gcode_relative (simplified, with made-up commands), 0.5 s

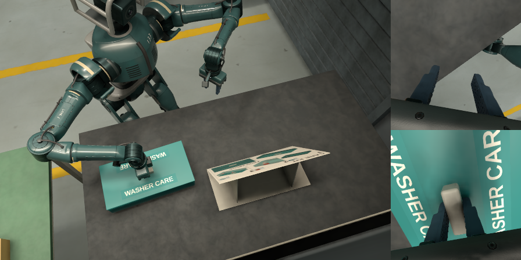R 395 -334 87, 1 1 -100, -84 55 0, 22. L 400 132 183, 0 0 -100, -100 -4 0, 50. Base. Camera 832 -482 1201, -31 35 -88, 78 62 -3

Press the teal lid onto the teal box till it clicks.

T1 G91 G1 X0.8 Y0.1 Z-5.5 A0.2 B0.0 C0.0 S40.0
